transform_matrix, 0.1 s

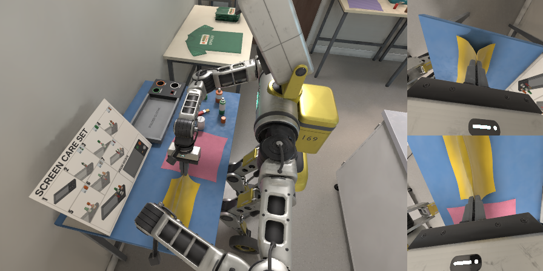R 331 181 99, 0 22 -97, 100 0 0, 2. L 328 399 100, 0 -17 -99, 100 0 0, 2. Base. Camera 168 583 839, 14 -62 -77, -98 -22 0
right matrix: 0.000 1.000 0.003 0.331 0.975 -0.001 0.224 0.181 0.224 0.003 -0.975 0.099; gripper: 0.002
left matrix: 0.000 1.000 -0.002 0.328 0.985 0.000 -0.172 0.399 -0.172 -0.002 -0.985 0.100; gripper: 0.002
base: 0.000 0.000 0.000

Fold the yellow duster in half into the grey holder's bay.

right matrix: -0.001 1.000 0.010 0.336 0.974 -0.001 0.226 0.163 0.226 0.010 -0.974 0.139; gripper: 0.000
left matrix: 0.000 1.000 0.002 0.333 0.985 0.000 -0.171 0.381 -0.171 0.002 -0.985 0.138; gripper: 0.000
